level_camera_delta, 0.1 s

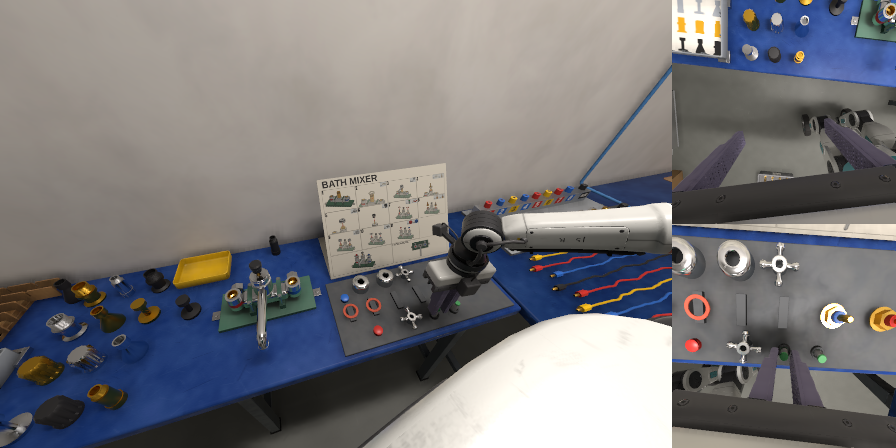R 259 527 298, 0 100 0, 98 0 18, 20. L -436 265 -48, 0 100 0, 87 0 50, 128. Base. Head -30 40. Camera 576, 0 64 77, 100 0 0

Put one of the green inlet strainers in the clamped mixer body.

R500500500500500500492 L500500500 E501500
